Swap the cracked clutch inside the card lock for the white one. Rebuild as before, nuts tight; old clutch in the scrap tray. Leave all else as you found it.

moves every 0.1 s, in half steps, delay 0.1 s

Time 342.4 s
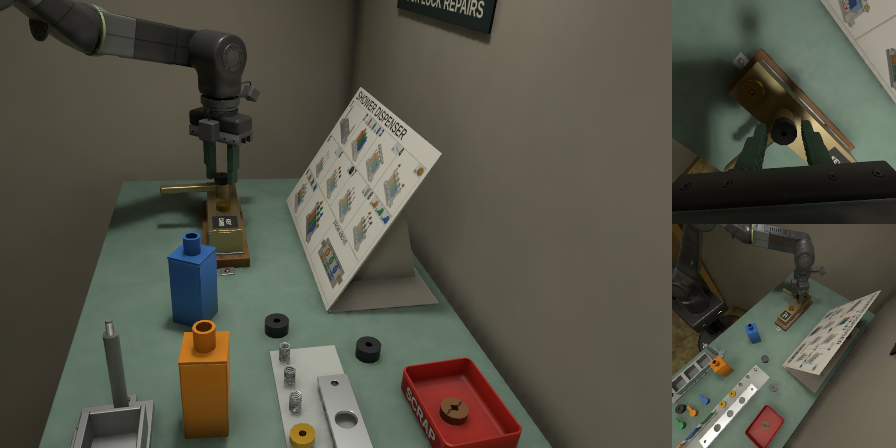C527 R453600487500600500594500467039e389511427

R497498497500378500500
R497498497500378500500
R500498497501378501500
R500498497501378501500
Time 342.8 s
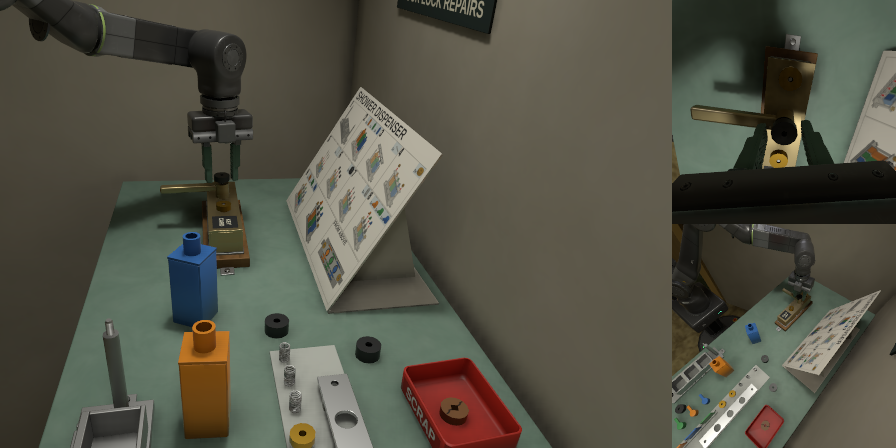C527 R453600487500600500585500553039e388511428

R500498497501378499500
R497498497501378499500
R499496499500380500500
R499498499500396500500
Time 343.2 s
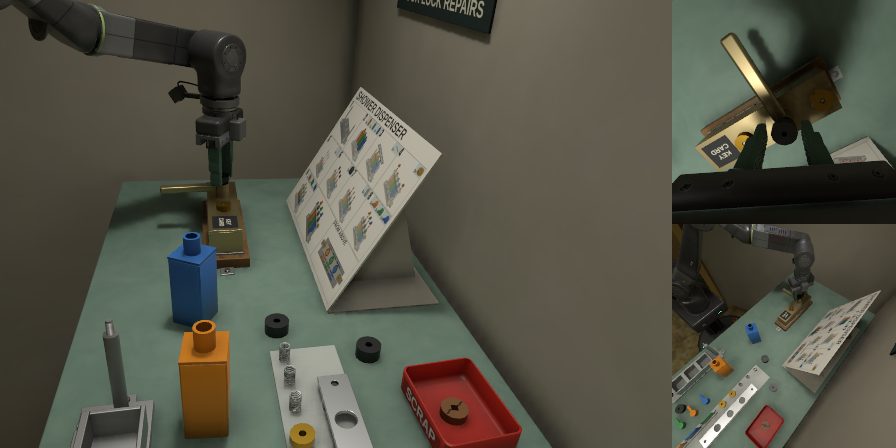C527 R453600486500600500511500599039e388511427

R499498499500420500461
R497498497500454500500
hold
hold
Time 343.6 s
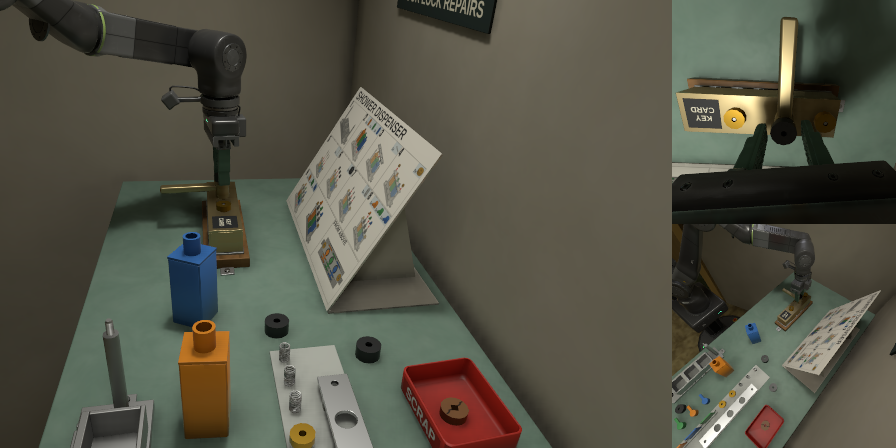C527 R453600487500600500463500593039e388511428

R500498497
hold
hold
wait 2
R499498499500530500500
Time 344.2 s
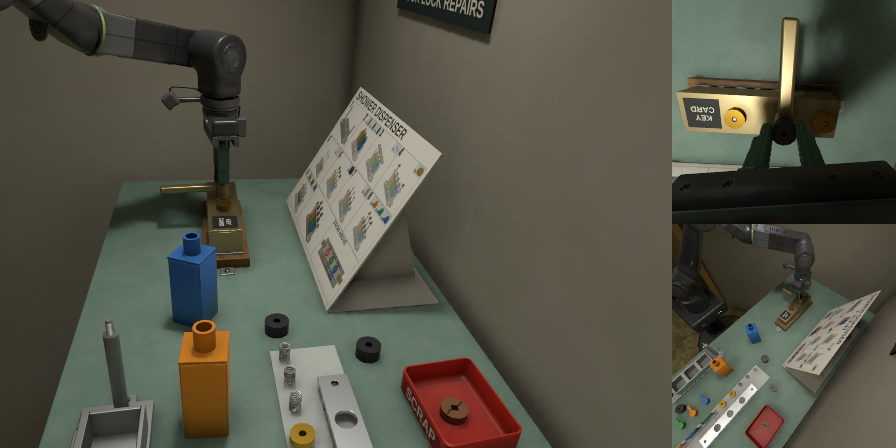C527 R453600487500600500463500593027e388511428

R499498499500564500500
R499498499501594499500
R500498497501612499500
R500498497500620500500
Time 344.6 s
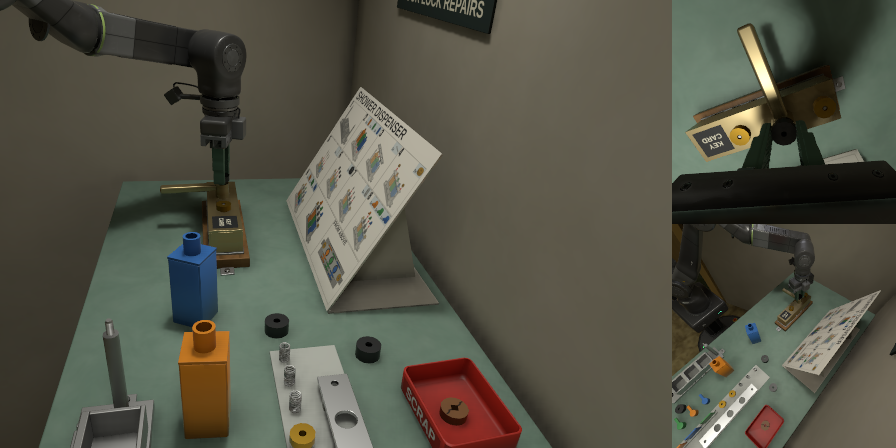C527 R453600487500600500514500599027e388511427

R500498497500622500500
R500498497500622500500
R500498497500622500500
R500498497499622499500
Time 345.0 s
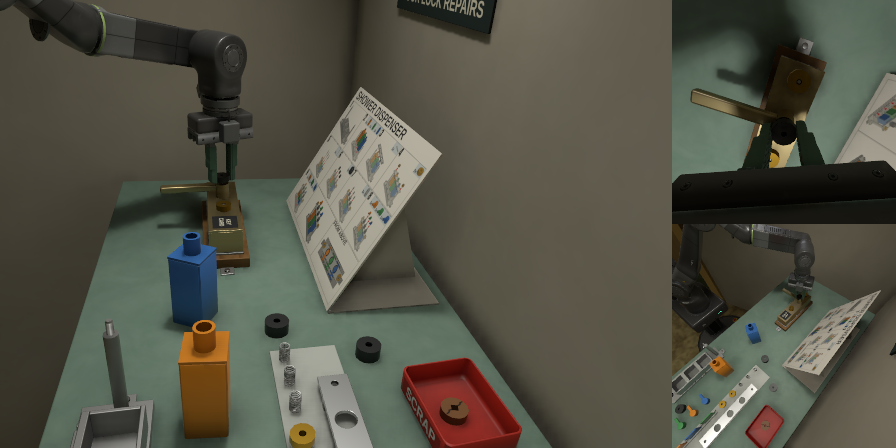C527 R453600487500600500586500551027e389511427

R500498497499622499500
R500498497500624500500
R500498497500624500500
R500498497499622499500
